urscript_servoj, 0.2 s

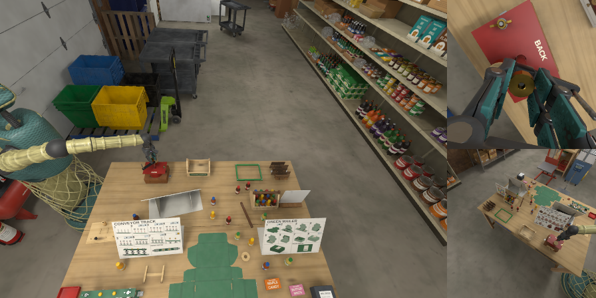R joints 117 -4 46 60 -41 -71 -107, 890 145 256, -1 -1 -100, -48 -88 1, 29. Torso joints 703. Base. Camera 1578 -710 1518, -9 66 -75, 98 20 6
servoj([2.0363, -0.0752, 0.7986, 1.0399, -0.7111, -1.2445, -1.8751])
rq_move(189)
set_torso([0.703])
set_base([0.000, 0.000, 0.0000])

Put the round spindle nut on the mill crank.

servoj([2.0625, -0.1009, 0.7351, 1.0399, -0.6417, -1.2195, -1.4616])
rq_move(217)
set_base([0.000, 0.000, -0.0001])
